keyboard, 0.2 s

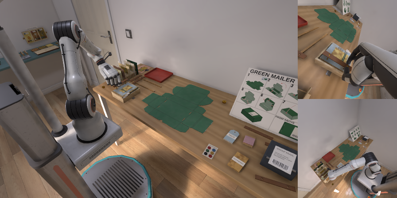R -321 661 1070, 2 100 2, 72 0 -70, 5, tips 24 47 155, 25 82 157, 9 64 89, -15 60 80, -31 59 72. Base. Camera 749, -6 60 80, 99 10 0

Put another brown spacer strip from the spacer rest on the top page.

> a1 f10 j1 x5
